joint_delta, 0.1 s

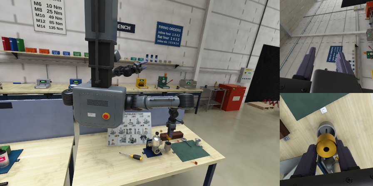R joints 58 123 -81 127 -65 3 0, 170 -561 194, 0 0 -100, -99 -11 0, 42. L joints 101 -10 -60 106 -21 -70 -16, 345 -284 776, 66 -68 31, 45 3 -89, 46. Torso joints 520. Base. Camera -848 -267 841, 96 1 -27, 3 -100 9

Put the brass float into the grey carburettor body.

R500499496499503498500496 B500500500
